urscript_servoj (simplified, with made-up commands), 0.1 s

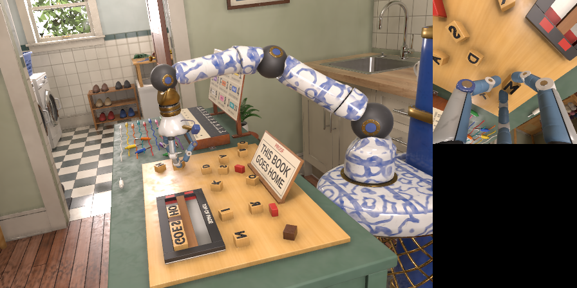R joints 37 54 59 62 -48 89 5, 593 -120 80, -4 -8 -100, 99 13 -5, 25, tips 0 -16 144, 22 9 146, -20 8 146. Torso joints 413. Base. Camera 645 862 480, -16 -92 -35, -97 21 -11
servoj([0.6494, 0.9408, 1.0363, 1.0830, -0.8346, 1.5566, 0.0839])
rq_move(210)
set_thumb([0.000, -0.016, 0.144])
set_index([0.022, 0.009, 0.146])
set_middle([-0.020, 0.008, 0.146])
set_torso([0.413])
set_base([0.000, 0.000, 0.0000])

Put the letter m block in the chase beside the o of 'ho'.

servoj([0.5996, 0.9488, 1.0903, 1.1174, -0.8954, 1.5324, -0.2495])
rq_move(236)
set_thumb([0.000, -0.017, 0.145])
set_index([0.013, 0.008, 0.144])
set_middle([-0.011, 0.006, 0.143])
set_base([0.000, 0.000, 0.0001])
